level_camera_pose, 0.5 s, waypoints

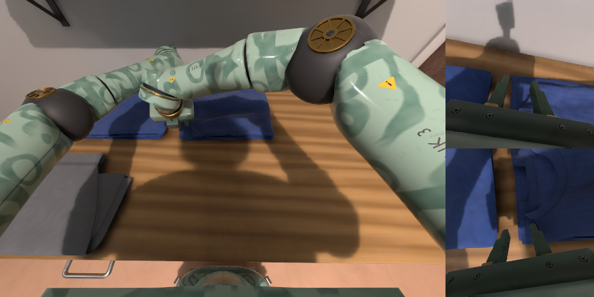R -146 388 384, -9 90 43, 99 4 11, 38. L -147 394 605, 4 75 66, 100 0 -6, 39. Base. Head 0 54. Camera 1210, 0 81 58, 100 0 0
R464597346491590543599504511038 L463599401504575566600500494039 B500500500 E500500

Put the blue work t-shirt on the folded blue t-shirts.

R464607345501590544599494509038 L463608403510575565600494493039 E500499
